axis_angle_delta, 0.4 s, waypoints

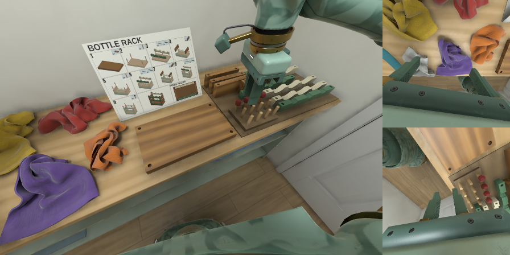R 424 -225 220, -2 -11 -99, 99 -11 -1, 27. L 450 458 269, 0 0 -100, 0 -100 0, 110. Base. Camera 183 -14 444, 59 -12 -80, -20 -98 0

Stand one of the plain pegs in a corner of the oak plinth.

right position: 1.3 -1.4 -1.5; rotation: -0.06 0.02 -1.00 26.1
left position: 0.0 0.0 0.0
